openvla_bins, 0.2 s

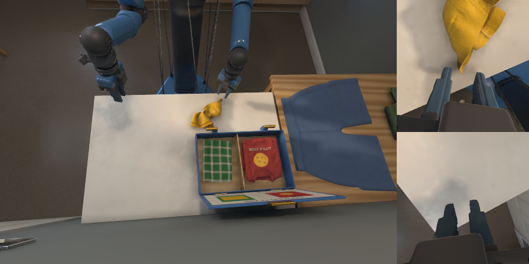R -289 -133 735, -6 50 86, -18 84 -51, 20. L 124 -195 1007, -17 47 86, -85 -51 12, 30. Base. Camera 947, 7 -31 -95

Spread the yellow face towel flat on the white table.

128 128 128 128 128 128 54 128 128 133 110 115 126 83 128 128 128
